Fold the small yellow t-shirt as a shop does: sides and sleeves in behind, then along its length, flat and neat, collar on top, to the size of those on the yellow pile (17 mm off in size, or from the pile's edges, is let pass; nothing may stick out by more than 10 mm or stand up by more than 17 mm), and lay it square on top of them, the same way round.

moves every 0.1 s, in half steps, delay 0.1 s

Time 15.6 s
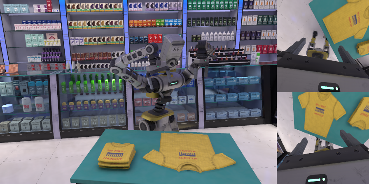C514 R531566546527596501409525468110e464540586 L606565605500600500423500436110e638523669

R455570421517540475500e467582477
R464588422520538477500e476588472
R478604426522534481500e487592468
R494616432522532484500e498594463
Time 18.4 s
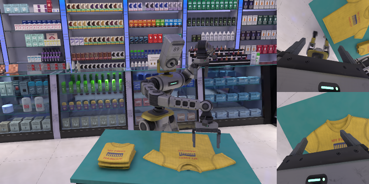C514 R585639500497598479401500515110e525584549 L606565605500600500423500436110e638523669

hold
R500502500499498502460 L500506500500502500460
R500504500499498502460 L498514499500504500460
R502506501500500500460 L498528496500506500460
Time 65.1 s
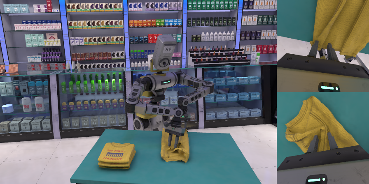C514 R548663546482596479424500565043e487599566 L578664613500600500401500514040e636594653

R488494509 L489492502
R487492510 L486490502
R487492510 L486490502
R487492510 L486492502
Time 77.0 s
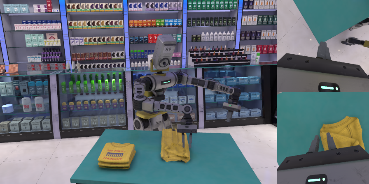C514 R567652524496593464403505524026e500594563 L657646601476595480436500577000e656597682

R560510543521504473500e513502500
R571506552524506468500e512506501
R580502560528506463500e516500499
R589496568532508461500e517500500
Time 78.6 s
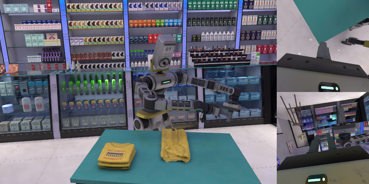C514 R643614569595524521481490598026e520596566 L657646601476595480436500577000e656597682

R548440453590552478500
R538464443592554482500e530502510
R527488441592554487500e533508513
R517516440590554493500e530506513
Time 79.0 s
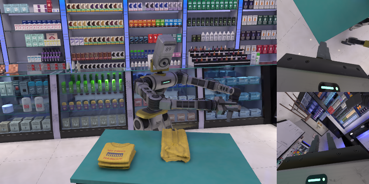C514 R652603561600504495506437578026e525595567 L657646601476595480436500577000e656597682

R507538445588554499500e530504513
R495556451584554506500
R483566457572550512500
R475572461558544519500e523500510
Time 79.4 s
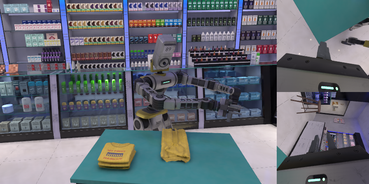C514 R654612548589521460527404509026e533596570 L657646601476595480436500577000e656597682

R469574469551538526500e518498509
R465576486547532531500e516498509
R463572502547526531500
R463568519547520531500
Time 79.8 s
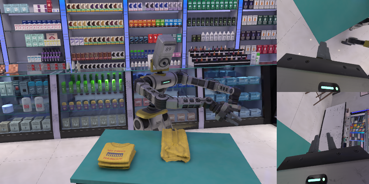C514 R647628543569553452541416465026e537596572 L657646601476595480436500577000e656597682

R463562532547514531500
R465554543545510529500
R466548552544506528500e512496507
R468538556541504526500e511494506
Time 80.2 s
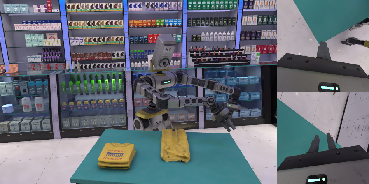C514 R639641550551581469551443436026e539596574 L657646601476595480436500577000e656597682

R471526558539502525500e514496508
R475520559537498521500e512498507
R477514557534496518500e511496506
R479508552531496516500e511500506
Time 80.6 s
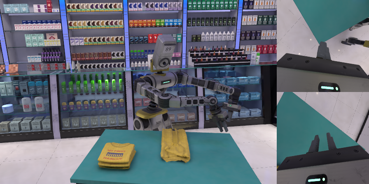C514 R633646561537592491557469424026e541595575 L657646601476595480436500577000e656597682

R482502547528496513500e506498505
R485502544523494513500e506496505
R489496534518496509500
R491498526515496506500
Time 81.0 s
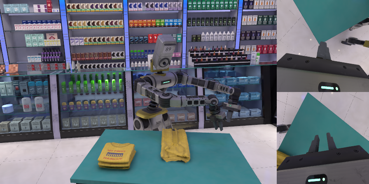C514 R629647573527596513563493422026e543595576 L657646601476595480436500577000e656597682

R491498518511498506500
R496498512506498502500
hold
hold
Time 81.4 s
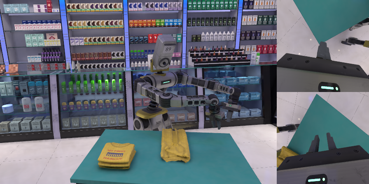C514 R628646576524595520564500423026e543595576 L657646601476595480436500577000e656597682

hold
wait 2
B508500500
B522500500
B537500500
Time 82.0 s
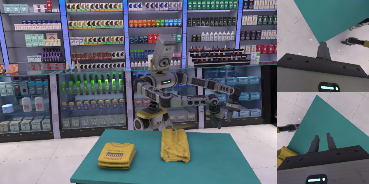C514 R629646575524595519564499423026e544595575 L658646600477595480436500577000e656597681

B543500500
B540500500
B528500500
R498498503 B511500499
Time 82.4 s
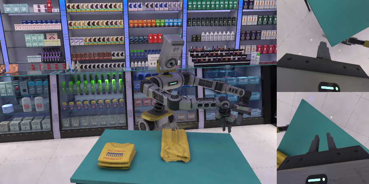C514 R640646561524595520564500423026e554595563 L670646586476595481436500577000e667597669

B500500493
R497498500 B501500500
hold
R502504497
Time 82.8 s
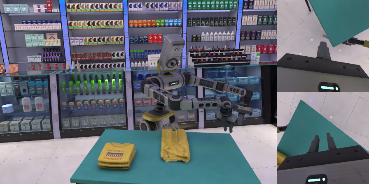C514 R641646560524595520564500423026e557595560 L671646585476595480436500577000e669597666

hold
hold
hold
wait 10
B500500503
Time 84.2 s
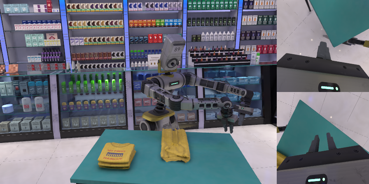C514 R641646560524595520564500423026e557595560 L671646585476595480436500577000e669597666

B500500507
B500500509
B500500507
B498500498
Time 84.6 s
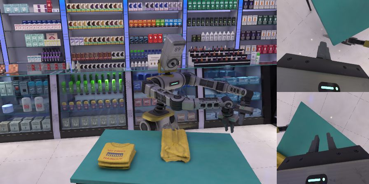C514 R643646562524595520566500425026e558595560 L672646587477595480434500575000e669597668

B489500495
B476500498
B467500501
B469500500
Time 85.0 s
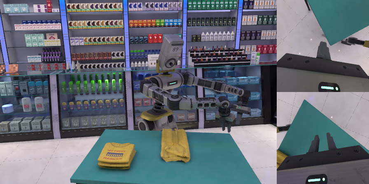C514 R637646568524595520565500424026e552595567 L666646593477595480435500576000e663597675

B482500500
B496500497
B502500488
B502500477
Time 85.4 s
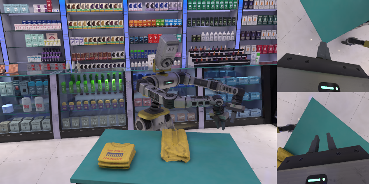C514 R632646570524595520564500423026e548595571 L662646595476595480436500577000e660597676

R497498500 B501500467
L498498499 B500500458
R500500497 L500500497 B500500447
L497500498 B500500439
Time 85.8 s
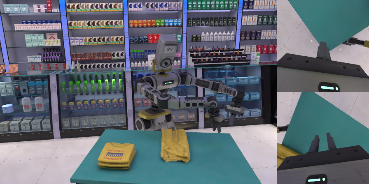C514 R619646560526595516554500416026e535595570 L651646580474595483446500584000e659597661

R498500499 B500500433
B499500427
R497500500 L500500500 B499500423
R497500500 B500500421
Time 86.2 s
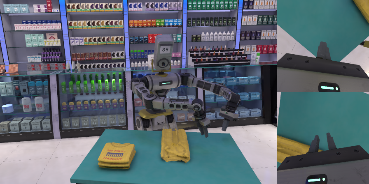C514 R595646547529595511538500407026e518595573 L631646562471595489462500593000e655597643

B500500420
B500500420
B500500422
B500500427
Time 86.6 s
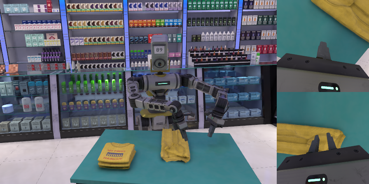C514 R563646538531595504515500401026e494595581 L601646544470595496485500599000e644597617

B500500432
B500500439
B500500446
R503500500 B500500455
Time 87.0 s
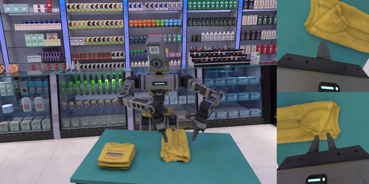C514 R535646537531595498495500400026e475595593 L574646535469595502505500600000e630597597

B500500465
L503500500 B500500476
B500500486
R503500500 L504500501 B503500495
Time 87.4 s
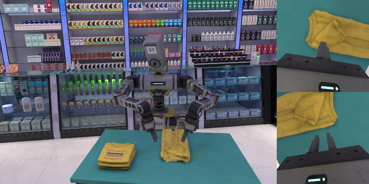C514 R522646538531595495485500401026e466595601 L560646532470595505515500599000e620597587

B511500500
B518500501
B517500500
hold
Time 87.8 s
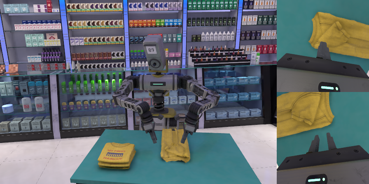C514 R522646533531595495485500401026e466595597 L560646527470595505515500599000e620597584

hold
hold
hold
hold
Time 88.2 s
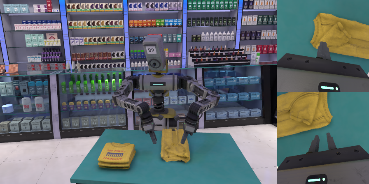C514 R521646532531595495485500401026e466595595 L560646526470595505515500599000e619597581

hold
R506502499500500500514 L503502500500500500540
R512506497 L508508499
R522514494500500497500 L516518499
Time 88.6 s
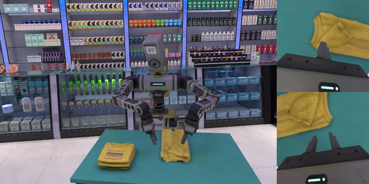C514 R522646532531595495485500401040e466595595 L560646526470595505515500599000e619597581

R528518493 L521522498500500497500
R530522493500500497500 L521526496
R530524493 L520528497500500497500
R525528494500500497500 L514532498
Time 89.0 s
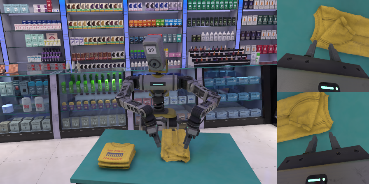C514 R529651530533594495485500401040e473598594 L565652526471596505515500599040e621599583

R519530494 L510530497
R512530497500500497500 L506532499500500497500
R508530499500500497500 L503532500
R506534499500502497500 L502532501500500497500
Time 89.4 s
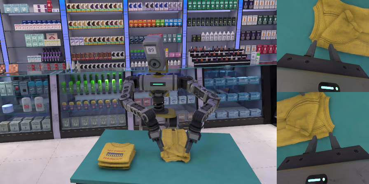C514 R532657529534594495485500401040e477600594 L566658525473596504515500599040e621601583

R506536499500502497500 L502534501
R504538501500500497500 L500536500
R501536498500500497500 L501532498498500499500
R500528500 L500524500
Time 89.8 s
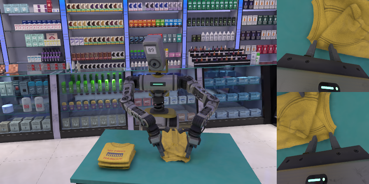C514 R533665529536593495485500401040e479604595 L566665525473596504515500599040e619604583

R500516500498500499500 L500514500
R500506500 L500506500
hold
L500504500501500498500
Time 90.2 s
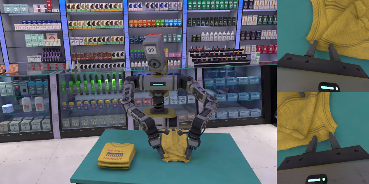C514 R533668529537593494485500401040e480606596 L566668525474596504515500599040e619606584

R500502500
hold
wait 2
R501504498
R500504500500500500496 L500504500500500500495
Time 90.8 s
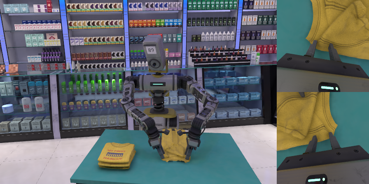C514 R533668529537593494485500401040e480606596 L566668525474597504515500599040e618606583

L502506501
R500504503 L502506504
hold
R499504502500500500496 L502504501500500500490
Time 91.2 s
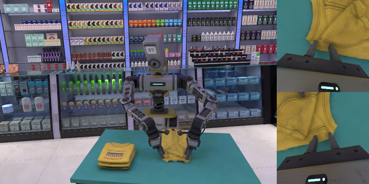C514 R533668529537593494484500401036e479606596 L566668526474597504515500599040e619606584

R499504502 L500504503
R500504503 L502506504501500498490
L502506504
R499504502502500501496 L500504503500500500506
